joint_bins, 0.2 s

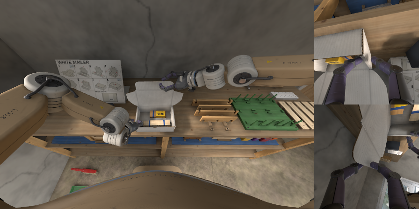R joints 97 34 -111 106 -13 -12 -11, 503 -29 275, 48 72 -50, -88 39 -28, 16, tips 0 -16 145, 0 16 145. L joints 79 11 -120 115 -69 -65 96, 395 127 70, 66 -10 -74, 15 99 0, 20, tips 0 19 146, 0 -18 147. Torso joints 558. Base. Head 0 52. Camera 94 -1 621, 61 0 -79, 0 -100 0

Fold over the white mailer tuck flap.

122 123 128 124 132 125 125 27 128 128 128 128 128 128 126 128 123 124 143 126 116 40 128 128 128 128 128 128 128 128 128 128 128 128
